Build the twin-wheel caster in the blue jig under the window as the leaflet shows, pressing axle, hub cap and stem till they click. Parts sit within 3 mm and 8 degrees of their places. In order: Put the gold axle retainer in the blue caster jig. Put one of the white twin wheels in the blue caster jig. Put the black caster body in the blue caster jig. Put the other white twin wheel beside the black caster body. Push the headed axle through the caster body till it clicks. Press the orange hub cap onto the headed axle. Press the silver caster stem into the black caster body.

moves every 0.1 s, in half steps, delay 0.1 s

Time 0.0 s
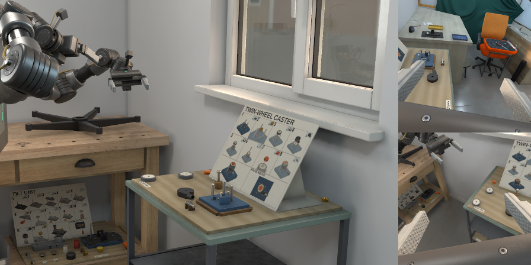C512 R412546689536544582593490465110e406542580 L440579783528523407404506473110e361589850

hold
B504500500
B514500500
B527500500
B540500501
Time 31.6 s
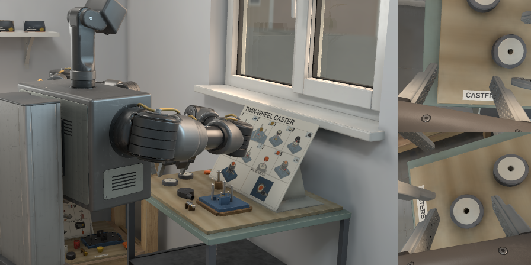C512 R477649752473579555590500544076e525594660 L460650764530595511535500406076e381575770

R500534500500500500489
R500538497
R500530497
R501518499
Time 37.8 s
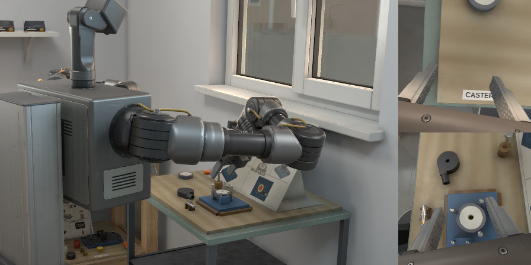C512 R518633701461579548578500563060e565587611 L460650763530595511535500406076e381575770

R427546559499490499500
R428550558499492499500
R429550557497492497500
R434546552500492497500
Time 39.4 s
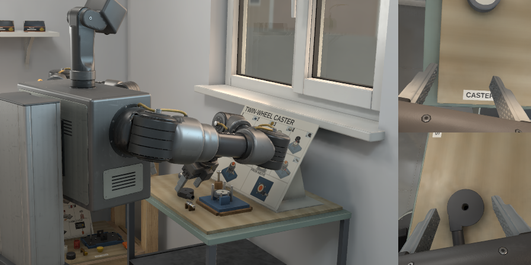C512 R492653722458581541570500572076e548598638 L459650764530595511535500406076e381575770

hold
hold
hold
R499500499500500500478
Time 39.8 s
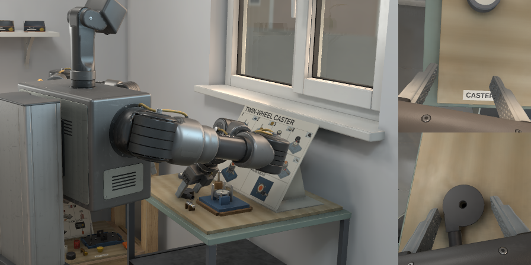C512 R492657722458581541570500571065e548600638 L459650764530595511535500406076e381575770

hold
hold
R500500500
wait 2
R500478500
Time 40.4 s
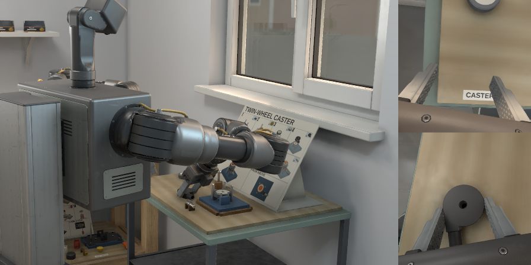C512 R492657722458581541570500571055e548600638 L459650764530595511535500406076e381575770

R503454497
R517430486500504500500
R532422473500508500500
R549428459500514500500
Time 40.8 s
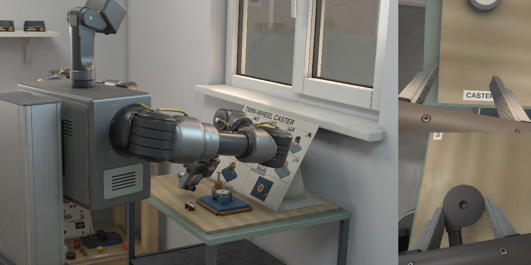C512 R494647720459581542571500570055e550595637 L459650764530595511535500406076e381575770

R561442448500516500500
R569458442500518500500
R575472439499520501500
R576486438499520501500
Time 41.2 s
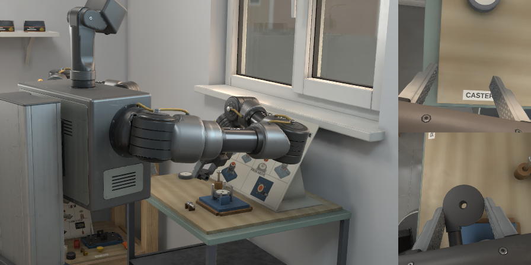C512 R507636710464581547579500561055e558589626 L460650764530595511535500406076e381575770

R571498441500518500500
R558506450500514500500
R541508465500510500500
R521506482
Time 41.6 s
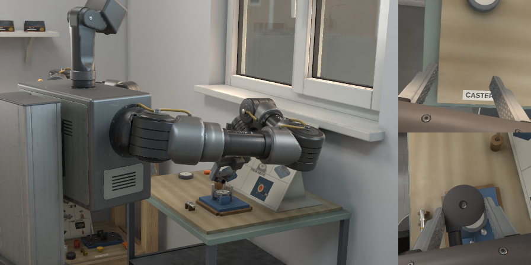C512 R520636699469581551586500552055e565589610 L460650764530595511535500406076e381575770

hold
hold
hold
R500500500
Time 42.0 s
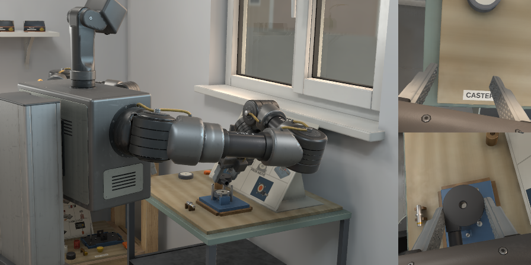C512 R522637697470581551586500551055e566589607 L459650764530595511535500406076e381575770

R500506500
R500514500
R500526500
R500534500
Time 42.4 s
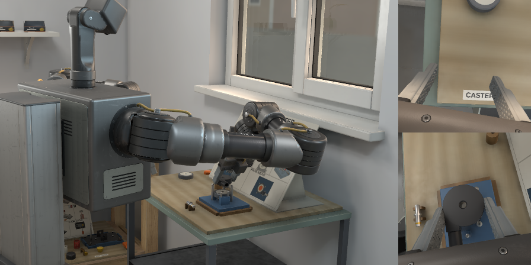C512 R522639697470581551586500551055e566590607 L460650764530595511535500406076e381575770

R501536499
R501530499
R500518500
R499508499
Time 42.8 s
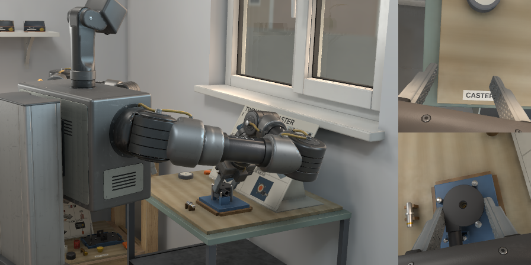C512 R522645697470581551586500551055e565595606 L460650764530595511535500406076e381575770

hold
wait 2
R500500500500498500510
R500500500500498500505
hold
